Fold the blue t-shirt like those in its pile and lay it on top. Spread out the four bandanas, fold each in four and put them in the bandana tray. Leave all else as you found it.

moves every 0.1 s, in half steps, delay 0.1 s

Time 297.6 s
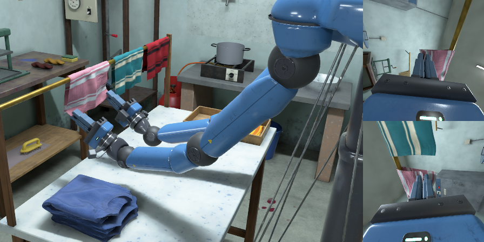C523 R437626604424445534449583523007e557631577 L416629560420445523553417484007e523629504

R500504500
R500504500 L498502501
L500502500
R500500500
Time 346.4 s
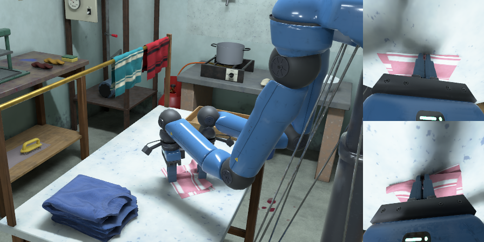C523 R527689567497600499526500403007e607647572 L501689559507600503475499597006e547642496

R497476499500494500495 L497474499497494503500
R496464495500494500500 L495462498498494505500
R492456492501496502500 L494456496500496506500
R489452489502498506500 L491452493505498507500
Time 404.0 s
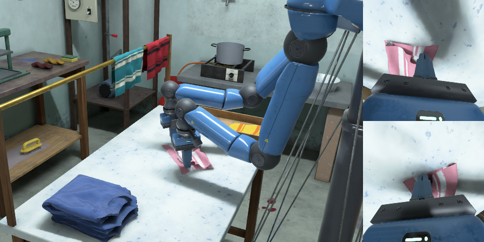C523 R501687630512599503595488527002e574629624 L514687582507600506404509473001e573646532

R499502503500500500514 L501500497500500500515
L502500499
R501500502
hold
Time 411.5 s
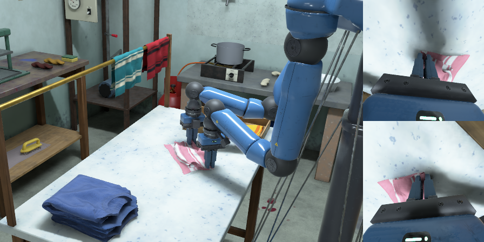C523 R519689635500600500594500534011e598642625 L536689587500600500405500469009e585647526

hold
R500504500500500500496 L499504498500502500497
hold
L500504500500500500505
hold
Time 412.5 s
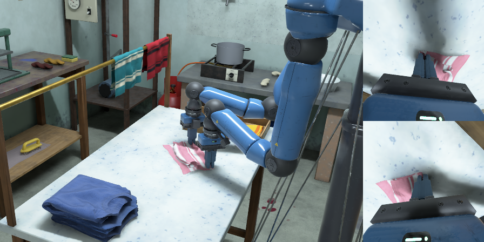C523 R519689635500600500594500534002e598642625 L536689586500600500405500470003e585647525

hold
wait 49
R500496500498500501500 L499494498501500502500
R497486499499500503500 L497484499500500506500
R495470498498502505500 L495470498502500510500
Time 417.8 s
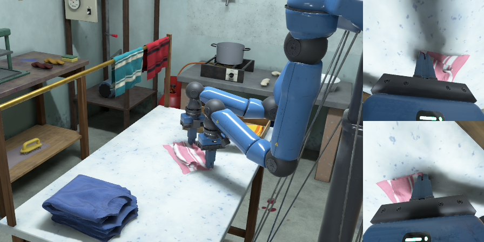C523 R519689635499600500594501534002e598642625 L536689586499600500405499470002e585647525

R495458498497502508500 L494460496503500512500
R492452497498502510500 L491452495502500514500
R489450494496502510500 L484448494499500518500
R482450493495504513500 L477448492498498520500
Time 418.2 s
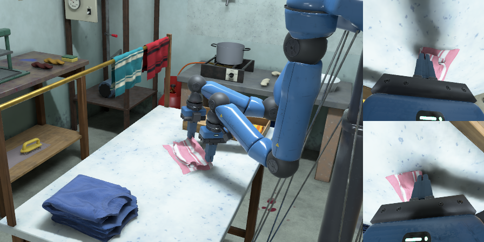C523 R518681634494600498594507532002e598642626 L534681586490599502405491470002e586647524

R475450491495504515500 L473450492498498520500
R470452491495502515500 L468454490498500520500
R467454488494502516500 L462456488497500519500
R465456489494502516500 L462458486494500518500
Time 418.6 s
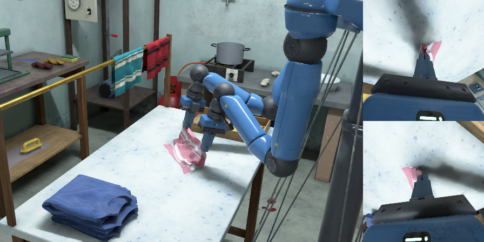C523 R513669632483598495594518530002e596641626 L528669584475597501408476469002e585647525

R464460487495502515500 L462460486494500518500
R462466488497502514500 L460462487495500515500
R462468488496502512500 L460464487495500513500
R462470486496502512500 L457468485495500513500
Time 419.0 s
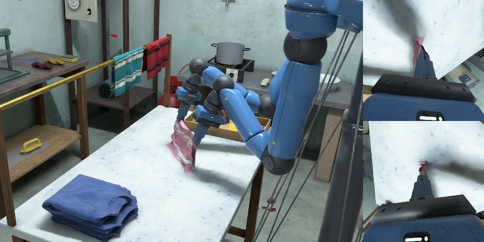C523 R504661630471595492591530527002e592640626 L519660581463593497412464470002e583647528

R457470485496500512500 L454468484495500513500
R454472484496500510500 L454470484494500511500
R454474484498502510500 L453472485494500511500
R459480485499502507500 L454478484495500509500
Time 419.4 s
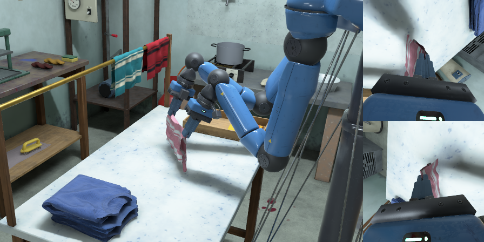C523 R495654626463592489589538526002e587637626 L509653577455589494415455472002e579647532

R462484486499500507500 L460482487497500508500
R470488491499500507500 L469486489496500506500
R480492493 L480490493
R492496497 L490494498499500503500
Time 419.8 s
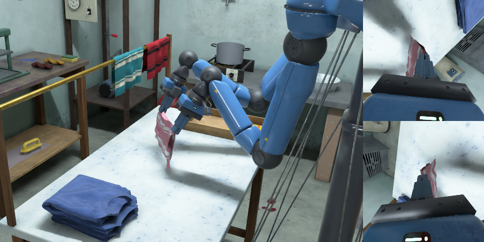C523 R486650623458590488587543525002e582634625 L500649574450586491418450474002e575646534

R497498499 L497498499
hold
hold
hold
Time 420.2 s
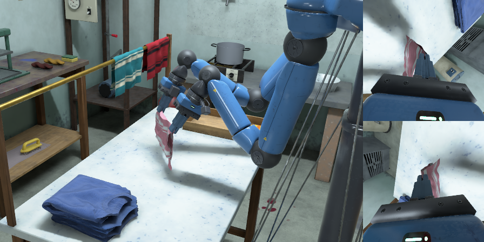C523 R485650623458590488587544525002e581634625 L499648574449586490418449474002e575646535

hold
hold
hold
hold
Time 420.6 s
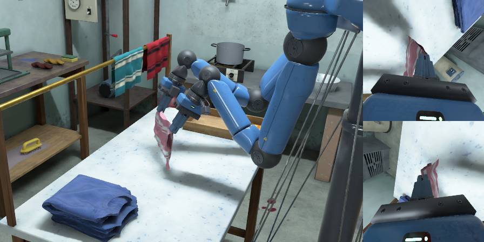C523 R485650623458590488587544525002e581634625 L499649574449586490418449474002e575646535

hold
hold
hold
hold
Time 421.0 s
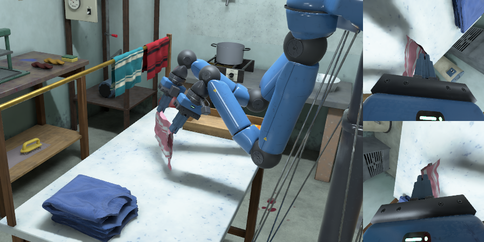C523 R485650623458590488587544525002e581634625 L499649574449586490418449474002e575646535

hold
L502500499
R505502502499500503500 L504504500499500498500
R510508502 L510510502497500497500
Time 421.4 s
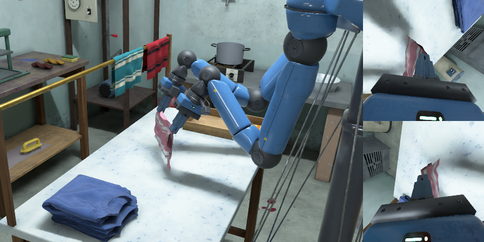C523 R485650623458590488586544525002e581634625 L499649574449586490418449474002e575646535

R517514504498500505500 L517516504497500497500
R524518505498500505500 L524520505498500494500
R529520507 L529522507498500494500
R532522510 L532524508498500494500
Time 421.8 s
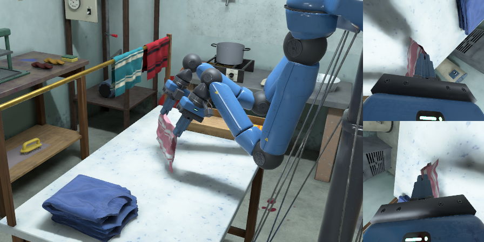C523 R489653624455588487585547524002e586637625 L503653575452587488416451475002e576646534

R534524509 L534524508498500496500
R534524509 L536524509
R534524509 L537524511499502498500
R534524509 L534524509
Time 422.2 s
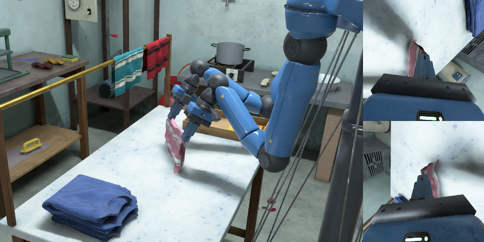C523 R497659626455588487585547524002e594641626 L511658577454588487415452476002e580647531

R534526509 L532526508
R532528508 L532528508
R532528508 L532528508
R532528508 L532530508
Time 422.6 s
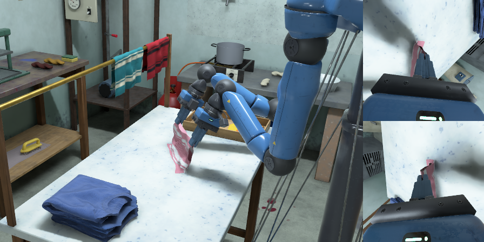C523 R504665628455588487585547524002e603644625 L518664579455588487415453477002e584647527

R532530508 L532530508
R532530508 L530528509
R532530508 L530528509
R530530509 L532530508
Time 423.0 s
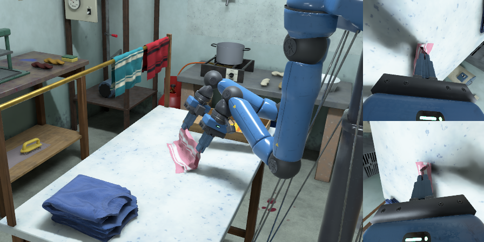C523 R512672630455588487585547524002e611646625 L525671581455588487415453477002e587647523

R530528509 L532530508
R532528508501500497500 L530530509501500497500
R532528508 L532528508
R532528508 L532526508501500497500
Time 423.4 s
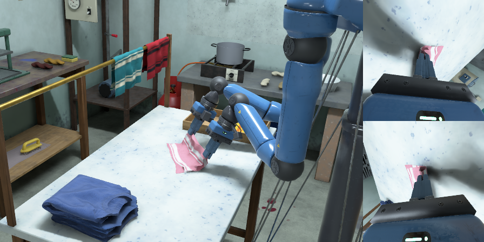C523 R518678632456589488585546524002e619647624 L532678583455589488415454476002e589647520

R532528508501500497500 L532526510502500495500
R532524508500500496500 L532524510504500494500
R532520508500500496500 L532522508503500492500
R527518508502500495500 L528518505504500490500
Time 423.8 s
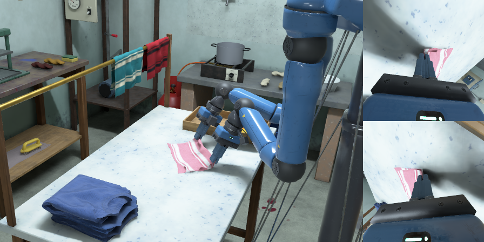C523 R525684634458590488586544524002e626647623 L539683585458590489413457475002e589647518

R520514507502500495500 L519512505505500491500
R515508505 L513508505504500494500
R509504501501500497500 L508504503503500497500
hold
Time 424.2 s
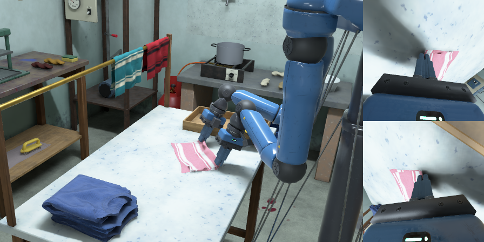C523 R530687635460591489588541525002e629647622 L544686586464593492411463474002e589647517

hold
hold
R500498500499500498512 L500500500502500499512
R501498502498500494522 L500500500503500497522
R503498501499500492500 L502500499502500495500
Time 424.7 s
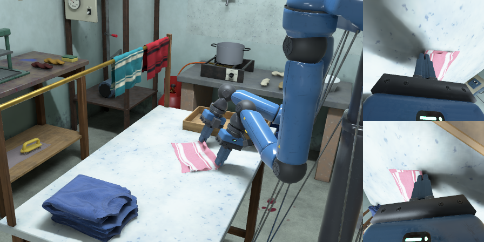C523 R530687635461592489588540525002e629647622 L544686586464593493411464474002e589647516

R505500502501500491524 L507500501501500493524
R510500502504500488500 L510502502504502488500
R515500505505500485500 L515502505506502484500
R519500505505500481500 L519502505505500481500
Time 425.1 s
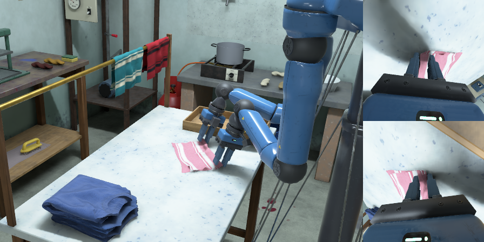C523 R532687636470595490591532525026e625647623 L545686587472596496408472474026e590647516

R524502505506500478500 L525502507504500479500
R525502507506500478500 L527500508506500478500
R527498508505500481504 L525498507507502480505
R520488507501502487500 L514490503506504489500
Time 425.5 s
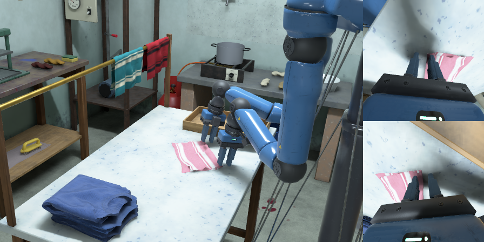C523 R536687637483598493595518526026e622647623 L550687588485599499405486473026e590647517

R514480503498504494511 L504480500504506500512
R510478502497510499500 L497476499503508503500
R509480501496514500500 L493478499503512503500
R504486500 L496488500
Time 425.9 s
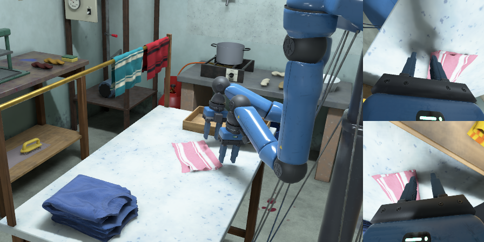C523 R540683638489599493597512522037e621647624 L552683588489599503403490477038e590647516

hold
hold
L500498500
hold
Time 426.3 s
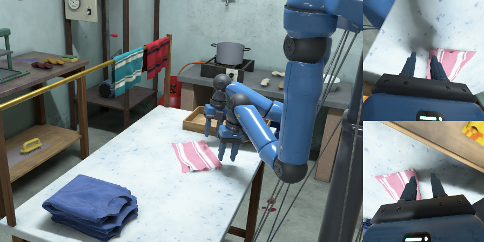C523 R540682638489599492597513518037e621647624 L551682588488599505403490480038e590647516

hold
hold
R500494494498514501506 L488494496500514500506
R496488486498526501511 L474488496500526500510
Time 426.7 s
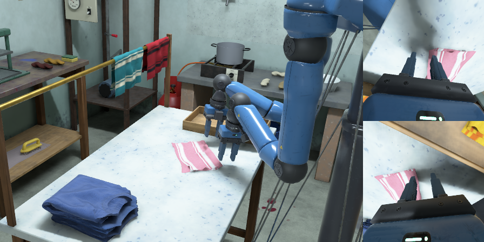C523 R540682638489599492598513517037e621647624 L551681588488599505402489482038e590647516

R495488483498530501500 L467486494499530503500
R491490480498532501505 L463488494499532503514
R491492478498534501500 L459490495498534501500
R490494476497534503503 L459494500498534501506
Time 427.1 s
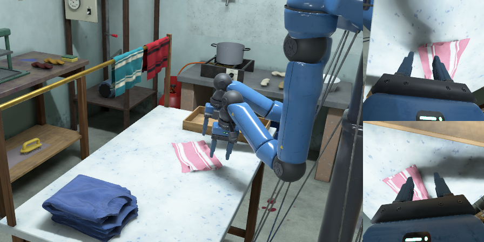C523 R539679634486599494599513493052e621647623 L543679587489599507401489506052e590647518

R493496477496534502500 L460496504499534503500
R493498479497532499504 L466496506499532503503
R494498481497532499500 L467498509498530501500
R497500482497532499503 L468500511498532501504
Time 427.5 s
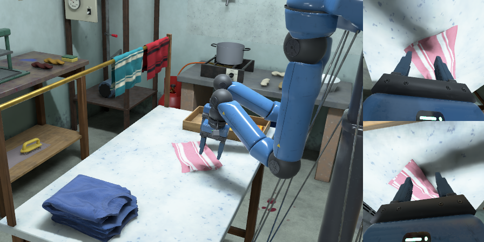C523 R537678629484599496594514467059e621647623 L535678588490599509406488531058e587647523

R499500483497530497500 L469500513498532501500
R501502482495530498500 L469502513497530499500
R501502482495530498500 L469502513497530499500
R501502482495530498505 L469502513497532499504
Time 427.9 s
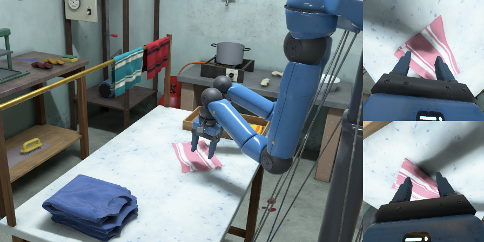C523 R537679625485599497581510443062e621647622 L527678591494599509418490556062e581647530

R503502481495530498500 L469502513497532499500
R503504481494532496500 L469502515497532499500
R503504481496530495500 L469502513497530497500
R500504480498530496500 L469504513497530497503
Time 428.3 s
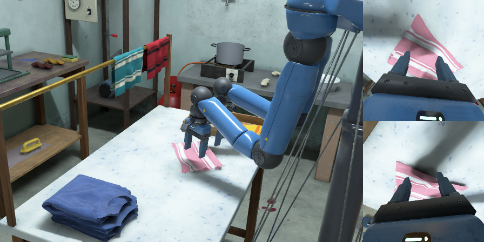C523 R537679621487599496567506426067e621647622 L520679594497600508432492573066e576646534

R500504480498530496500 L472506516497530497500
R500506480498530494503 L474506520497530497500
R502506480498530494500 L474506522498530496500
R502508480498528494500 L478508525498530494500
